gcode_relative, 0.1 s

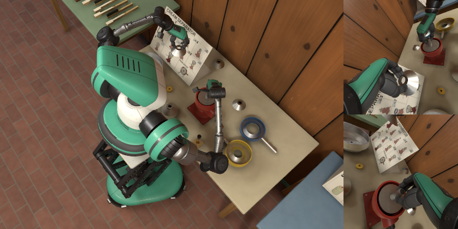R 454 -69 204, 0 6 -100, 71 70 4, 12, tips 15 33 124, 21 62 127, 4 58 125, -12 53 122, -28 55 109. L 465 195 334, 0 0 -100, -70 71 0, 26, tips 15 -25 124, 22 -67 125, 4 -66 125, -12 -60 122, -28 -62 110. Base. Camera -212 -539 1502, 29 34 -89, 77 -64 1

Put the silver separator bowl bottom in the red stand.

T1 G91 G1 X0.0 Y0.2 Z-6.2 A0.0 B0.0 C0.0 S0.2
T2 G91 G1 X0.0 Y0.0 Z0.0 A0.0 B0.0 C0.0 S11.5
